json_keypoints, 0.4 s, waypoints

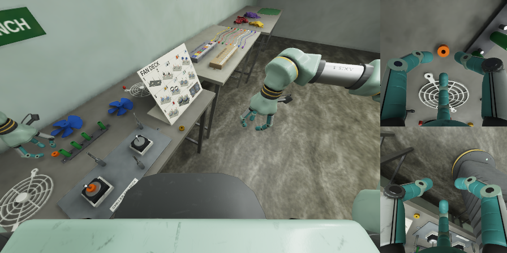R 442 -258 176, 0 0 -100, -94 35 0, 43, tips 0 -29 146, 26 15 146, -26 15 146. L 380 668 66, 0 0 -100, 50 -86 0, 42, tips 0 29 147, 25 -14 146, -25 -14 147. Base. Head 0 52. Camera 101 2 586, 62 0 -79, 0 -100 0
{"right": {"points": [441.7, -258.4, 295.7, 471.3, -268.9, 175.6, 412.2, -247.1, 175.7], "thumb": [0.0, -29.1, 146.4], "index": [25.5, 14.8, 146.4], "middle": [-25.8, 15.0, 146.4]}, "left": {"points": [380.3, 668.2, 186.4, 395.4, 641.5, 66.4, 364.5, 694.7, 66.4], "thumb": [0.0, 28.9, 146.7], "index": [24.8, -14.2, 146.4], "middle": [-24.9, -14.5, 146.7]}, "base": [0.0, 0.0, 0.000], "head": [0.001, 0.902]}

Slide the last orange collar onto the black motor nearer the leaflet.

{"right": {"points": [441.9, -258.3, 295.6, 471.4, -268.7, 175.5, 412.3, -247.0, 175.6], "thumb": [0.0, -29.6, 146.0], "index": [25.7, 15.0, 146.3], "middle": [-25.8, 15.2, 147.0]}, "left": {"points": [380.3, 668.6, 159.1, 395.6, 641.7, 39.1, 364.5, 695.2, 39.1], "thumb": [0.0, 29.1, 146.7], "index": [25.2, -14.3, 146.5], "middle": [-25.4, -14.2, 146.5]}}
